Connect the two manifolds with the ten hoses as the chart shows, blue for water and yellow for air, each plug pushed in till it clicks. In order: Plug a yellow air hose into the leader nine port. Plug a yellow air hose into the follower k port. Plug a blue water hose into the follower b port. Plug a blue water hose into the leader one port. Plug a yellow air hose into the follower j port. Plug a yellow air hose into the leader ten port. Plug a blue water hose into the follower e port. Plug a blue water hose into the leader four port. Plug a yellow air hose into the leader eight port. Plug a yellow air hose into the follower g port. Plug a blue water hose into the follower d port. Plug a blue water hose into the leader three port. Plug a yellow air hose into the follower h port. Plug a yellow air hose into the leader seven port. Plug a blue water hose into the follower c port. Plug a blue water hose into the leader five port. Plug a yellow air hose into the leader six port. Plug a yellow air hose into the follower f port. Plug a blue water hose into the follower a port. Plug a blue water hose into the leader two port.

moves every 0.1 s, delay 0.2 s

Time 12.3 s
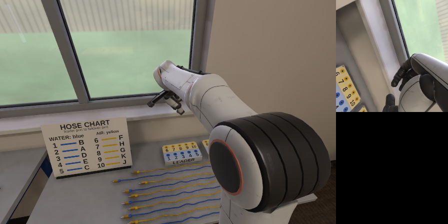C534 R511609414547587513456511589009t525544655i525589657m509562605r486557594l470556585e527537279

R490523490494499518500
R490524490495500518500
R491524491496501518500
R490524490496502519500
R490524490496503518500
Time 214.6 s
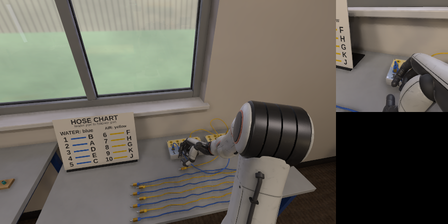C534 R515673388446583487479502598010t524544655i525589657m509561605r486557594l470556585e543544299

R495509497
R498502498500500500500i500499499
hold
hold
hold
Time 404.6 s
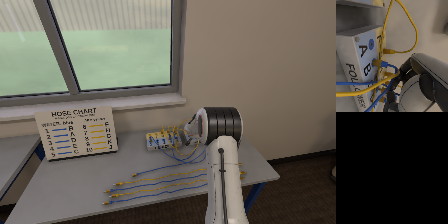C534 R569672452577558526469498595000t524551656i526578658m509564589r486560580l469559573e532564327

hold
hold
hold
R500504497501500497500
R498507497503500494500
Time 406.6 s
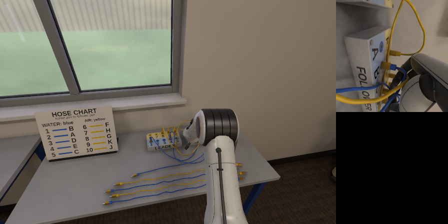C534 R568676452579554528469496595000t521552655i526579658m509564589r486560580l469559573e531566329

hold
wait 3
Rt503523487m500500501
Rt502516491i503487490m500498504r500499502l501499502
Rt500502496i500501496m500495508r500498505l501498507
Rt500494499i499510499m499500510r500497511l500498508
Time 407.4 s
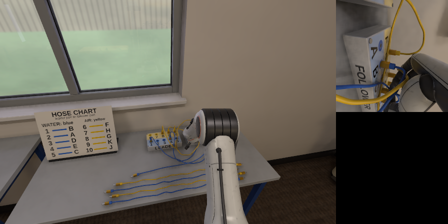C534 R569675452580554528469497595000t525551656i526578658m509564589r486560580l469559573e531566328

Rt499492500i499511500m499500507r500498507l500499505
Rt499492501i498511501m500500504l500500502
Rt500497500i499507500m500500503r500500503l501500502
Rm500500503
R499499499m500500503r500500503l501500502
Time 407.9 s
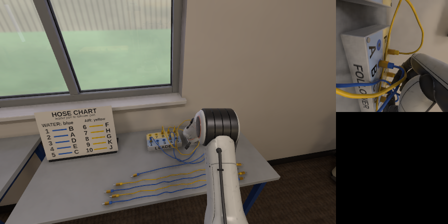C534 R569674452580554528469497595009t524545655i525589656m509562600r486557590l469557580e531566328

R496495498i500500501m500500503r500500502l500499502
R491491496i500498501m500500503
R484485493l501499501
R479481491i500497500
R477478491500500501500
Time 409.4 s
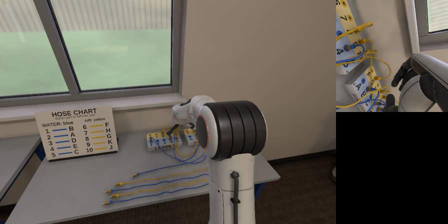C534 R535648433557579522468497595010t525544654i525589657m509561605r486557594l470555584e526544300

R467497473493500517500
R468498473493500517500
R468499474493500518500
R467500474493500519500
R467501473493500519500
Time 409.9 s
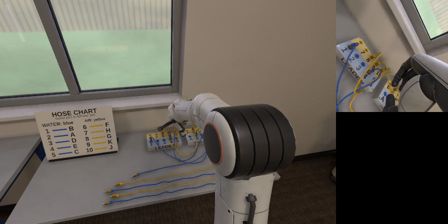C534 R515647418530595512468498595010t525544654i525589657m509561605r486557594l470555584e527540289

R466501472493500519500
R466502472493500518500
R465506471493499519500
R465510471493499519500
R466516473493500519500
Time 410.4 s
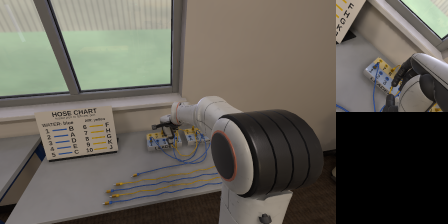C534 R495648403499600500468499595010t525544654i525589657m509561605r486557594l470555584e528538282

R468522474493500518500
R473528477494500517500
R476532480495500516500
R479538483495500515500
R480542485495500514500
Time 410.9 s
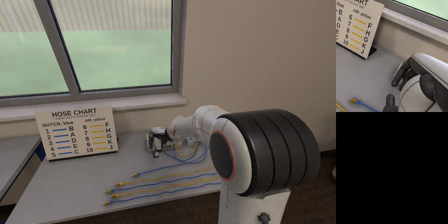C534 R475658388468594489466500594010t525544654i525589657m509561605r486557594l470555584e528538284

R484537489497500510500
R488528492499501505500
R494514495
R499504497500501501500
hold
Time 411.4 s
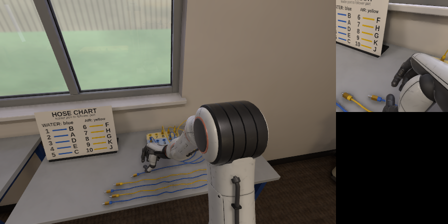C534 R464677380451585482466500594010t525544654i525589657m509561606r486557594l470555584e524544299

hold
R495508498500498500500
R489516496500496500500
R487520494500496500500
R488518495500497501500
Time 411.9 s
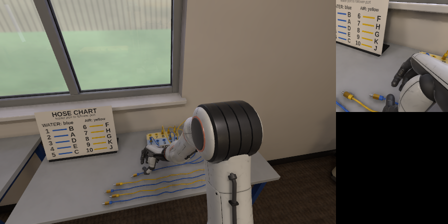C534 R464678380450585483466500594010t525544654i525589657m509561605r486557594l470555584e523545301

R490515495
R492513496
R496511496
R499508498
R500505499
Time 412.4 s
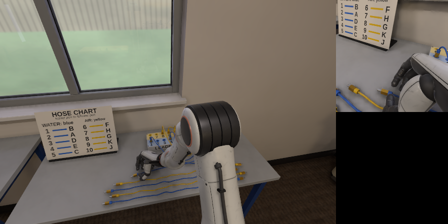C534 R456689377451585479461500592010t525544654i525589657m509561606r486557594l470555584e519550309

hold
hold
hold
hold
hold
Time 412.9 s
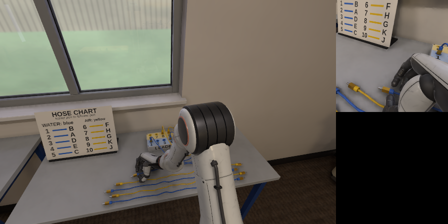C534 R456692377451585479461500592010t525544654i525589657m509561606r486557594l470555584e518552311

R502499499
hold
hold
hold
Rt500504500i501495500
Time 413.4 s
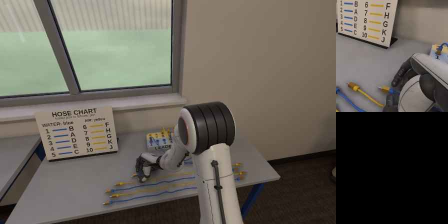C534 R456692377451585479461500592010t525544654i525589657m509561606r486557594l470555584e518551311

hold
Ri501495500
Rt500503500i500495500
Ri500495500
Rt500503500i500495500
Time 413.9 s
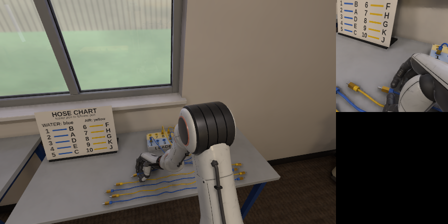C534 R456692377451585479461500592004t525548654i526585657m509561606r486557594l470555584e518552311

Rt500503500i501495500
Rt500504500i501495500
Rt500499500i500499499
Rt501507496i501493495m500501498r500500498l500500499
Rt502515492i503486491m500499495r500500496l500500496
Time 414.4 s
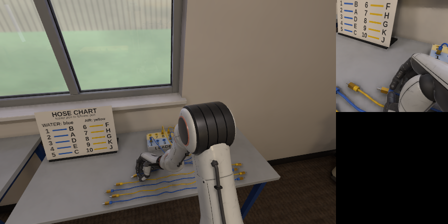C534 R456692377451585479461500592000t524551655i526579658m509561606r486557594l470555584e518552311

Rt503521489i504481488m500499495r500500496l501501496
R500497499t502517492i502484491m500500495r500500496l501501496
R500494499t501512494i501488493m500500495r500500496l501501496
R501490499t502509496i502491495m500500496r500501496
R501488500m500500496r500501496l500501497
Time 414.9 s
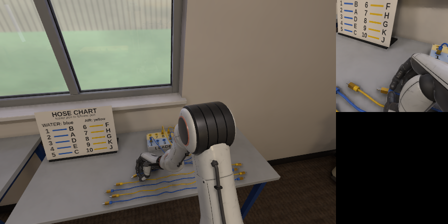C534 R456692377451585479461500592000t524551654i527578657m509561601r486557590l470556580e518551311

R501486500m500500496r500501496l500501497
R500482500m500500496r500501496l500501497
R500480499m500501496r500501496l500501497
R501479499t502510495r499501497l500501498
R501485499t502512494i502488493m500502498r499502498l500501499
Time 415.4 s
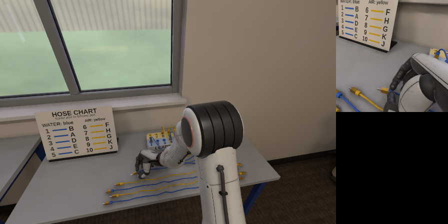C534 R456685377451585480461500592000t524551655i526578657m509561593r486558583l470558574e520548306

Rt502514493i503486492
R500498499500499500500i503487492m500502499r500502499l500501499
Rt501509495i501491495m500501498r500502498
Rm500501499r500502499
R501492501500500499500
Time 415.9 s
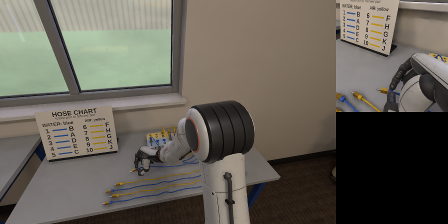C534 R456679377451585479461500592000t525551655i527578657m509564589r486560580l469560572e521545301

R502479502501500498500
R503467504503500495500t502510495i502491495
R505459507505500489500
R505460509507500486500t502512494i502489493l501499501
R505466510507499487500t502514493i502487492
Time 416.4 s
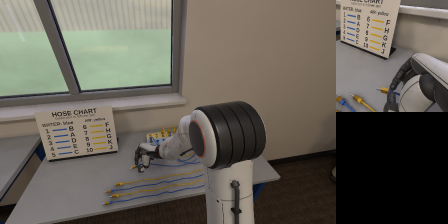C534 R457671378454587481461499592000t524551654i526578657m509565588r486562579l469560572e522542294

R505473509506499488500t503518491i504484490
R505477509506500489500t503520490i504482489
R505480509506500489500t503521489i504481488
R505481510505500489500
R506483510505500490500
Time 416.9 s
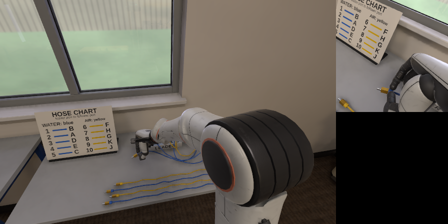C534 R461655384475597492461497592000t525551655i526578657m509565588r486562579l469559572e525537280

R507484512506499489500
R508485514506499488500
R510487518506500487500
R512490520507500486500
R513493522508500485500
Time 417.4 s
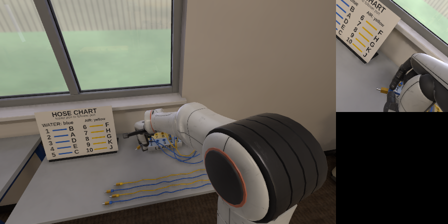C534 R465646391495600503460495591000t525552655i527578657m509565588r486562579l469559572e525537277

R514495524508500484500
R514497526509500483500
R515499527510500482500
R515500527509500483500
R516501527509500483500
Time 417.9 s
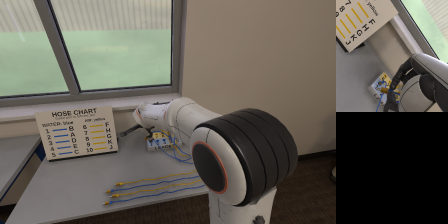C534 R473642405522596517459494591000t525552655i527578657m509565588r486562579l469559572e521538283

R516501528510500482500
R516502528510500482500
R517505530510500483500
R518510531510500483500
R519518531509500482500
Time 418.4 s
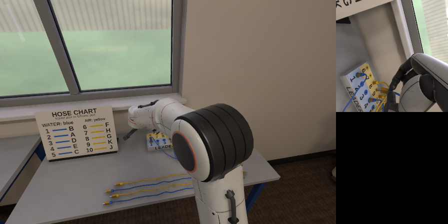C534 R483641421550581531457492590000t525552655i527578657m509565588r486562579l469559572e514543293

R517525527508499483500
R512528518506499488500
R507524508504500494500
R504513502
Rt503518490i503483489
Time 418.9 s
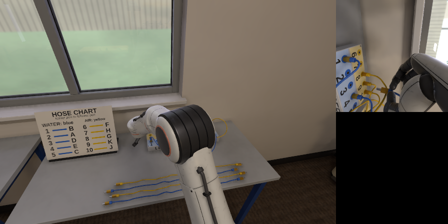C534 R492650437570559541455492589000t525552655i527578657m509565588r486562579l469559572e506553307

Rt503515492i502485491
Rt501512494i502487493m500500499r499500499l500501499
Rt500510495i502489494
Rm500499500
Rl501499500
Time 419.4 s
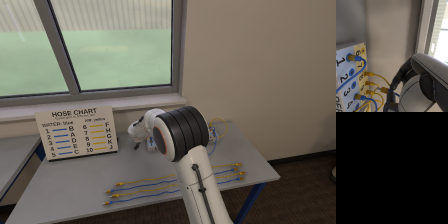C534 R492654438571557542455491589000t525551655i526578657m509565588r486562579l469560572e505554310

hold
hold
hold
hold
R500510499500500498500
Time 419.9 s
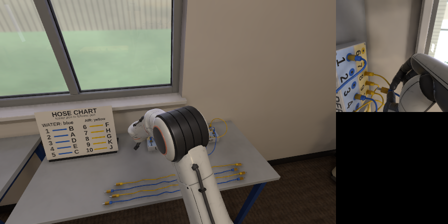C534 R492654438571557542455491589000t525551655i526578657m509564588r485561578l469559571e505554310

R500520499500500495500
R499525498500500494500t501512495i503488494m500500501r500500501l500500501
R499524498500500495500
R500523498500499497500i502488494
R501522499t501511495l501500500
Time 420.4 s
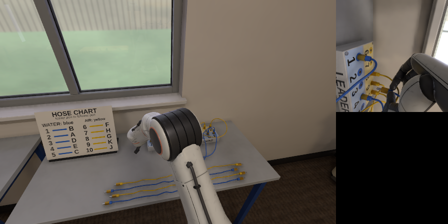C534 R492661438574553542454494589000t525551655i526578657m509564588r485561579l468559572e502559313

R501516499
R501509499500500500500
R501505499t501513493i502487492
R501505499
hold
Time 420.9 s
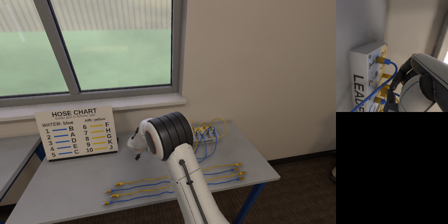C534 R492671437575551542454495589000t525551655i526578658m509564589r485561580l468559572e499564318

Rt501511495i502489494r500500499
R501500499
Rt502512494i503488493
Rt502515492i503485491
R501503498502500500500t502517491i503483490
R501506497503500499500t503520490i504481488
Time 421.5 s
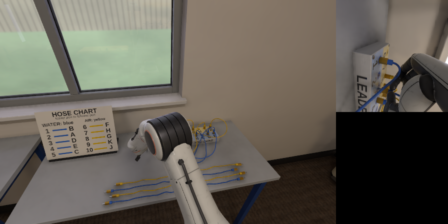C534 R492672437575551542454495589000t524551655i526578658m509564589r486561579l468559572e499564318

R501508497502500498500t503521489i504479487
R502510496501500499500t504522488i502478486
R502509498501500499500
R502510497501500499500i505478485
R502511496502500499500
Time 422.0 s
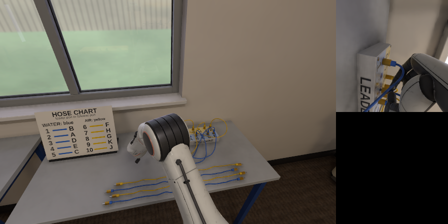C534 R491674437576548544454493588000t523552655i526578658m509564589r486561579l468559572e497566319

R503512496502500498500
R503512497498500499500
R504512499494500500500
R505511499493500502500
R505511499495500503500
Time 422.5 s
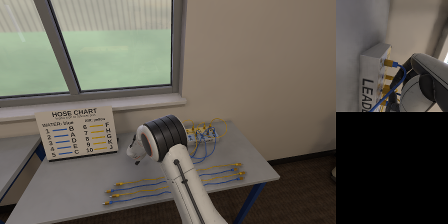C534 R491675437576546546453490588000t520552655i526579658m509564589r486561579l468559572e496568320

R505508499498500501500
R504504498501501498500
R504500499
R504497500500500499500
hold
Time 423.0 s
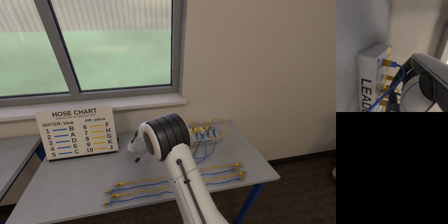C534 R491675437575550543454493588000t520552654i526579658m509564589r486561579l468559572e497566319

R503498499
Rt504522488
hold
hold
Rt503516492i504484490
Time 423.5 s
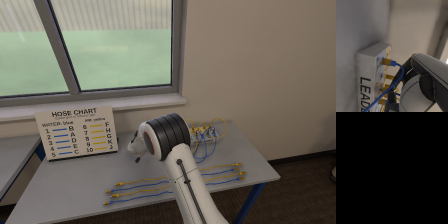C534 R492674437575550543454493588000t523552655i526579658m509564589r486561579l468559572e498566319

Rt501505498i501495498
Rt499499500i497500500
Rt500498499i493502500
Rt501497500i498503500
Rt500497500i499503500
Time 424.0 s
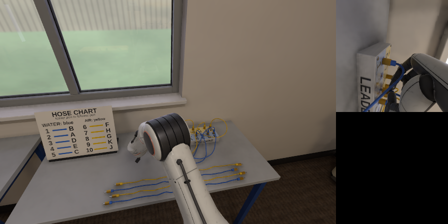C534 R492674437575550543454493588000t522552655i528579659m509564589r486561579l468559572e498566319

Rt501495500i499507499m500499506r500498505l501498504
Rt501498500i499505499m500499508
Rm500500508r500498510l501497508
Ri500500499m499500508r500498507l500499505
R501498500m499499507r500500505l500500504
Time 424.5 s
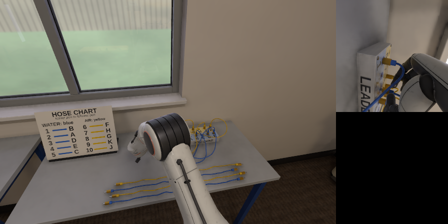C534 R492674437575550543454493588006t524547655i525586657m509563596r486559584l469557576e498566319

R502494501498500502500r500500503l501500502
R503490501497499503500m500500503r500500503l501500502
R504488501496499504500m500500502l501500502
R504490501496499504500r500499502l501500502
R503493501m500500501
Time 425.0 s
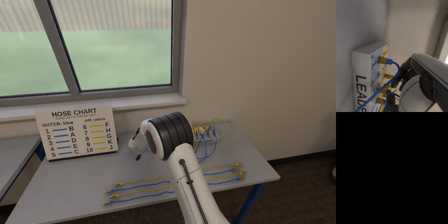C534 R492672438574553542453495588005t524547655i525586657m509561604r486558592l469556582e499564318

Rl500499501
hold
hold
Rt500504500i500497500
Rt500505500i500495500
Ri500495500
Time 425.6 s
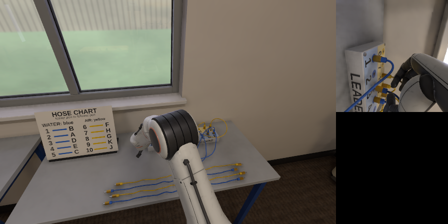C534 R493670438572556541453496588005t524547655i525586657m509561605r486557594l469555584e502561316

Rt501504500i501495500
Ri501495500
Rt500503500i500495500
Rt500504500i500494500
Rt500504499i501494499
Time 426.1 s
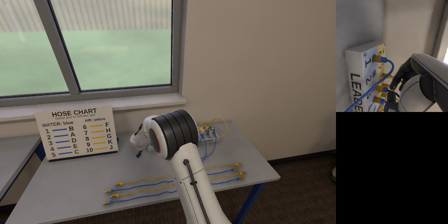C534 R493670438572556541453496588000t524554655i526579657m509561605r486557594l469555584e502561316

R501500499t500505499i501494498
R501502499t500501499i500498499
R501505499t501509495i501491494m500501499r500500498l501501499
R501507498t503516491i504483490m500500496r500500496l501501496
R501509497t504521488i505479486m500500495r500500496
